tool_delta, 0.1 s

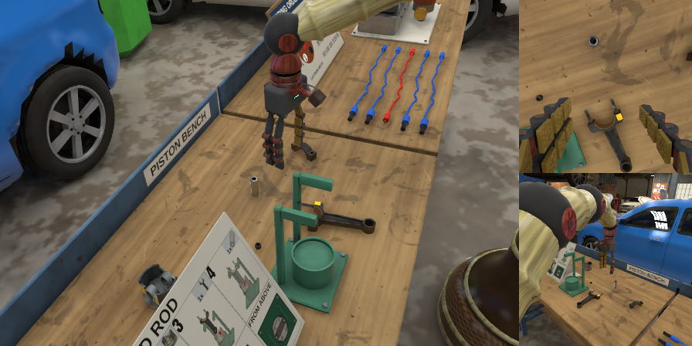R 30 633 820, 0 100 0, 62 0 79, 82. Base. Camera 814, -3 65 76, 100 5 0

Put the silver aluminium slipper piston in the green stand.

R500500499 B514505500
